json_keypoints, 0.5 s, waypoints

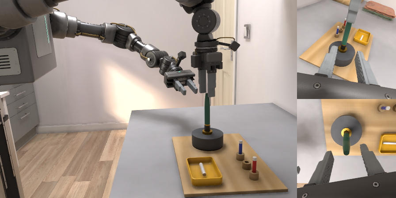R 631 -172 189, 0 0 -100, 7 -100 0, 50. L 616 -42 165, 12 -94 -31, -99 -12 0, 34. Camera 337 -921 378, 14 96 -25, 99 -16 -6
{"right": {"points": [630.8, -171.5, 309.2, 628.8, -136.6, 189.2, 633.6, -206.5, 189.3]}, "left": {"points": [601.5, 70.9, 202.0, 589.0, -45.6, 164.5, 642.4, -39.0, 164.7]}}

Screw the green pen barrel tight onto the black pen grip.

{"right": {"points": [630.7, -170.9, 383.1, 628.5, -136.1, 263.0, 633.2, -206.0, 263.1]}, "left": {"points": [601.3, 70.8, 202.2, 588.8, -45.7, 164.8, 642.2, -39.1, 164.9]}}
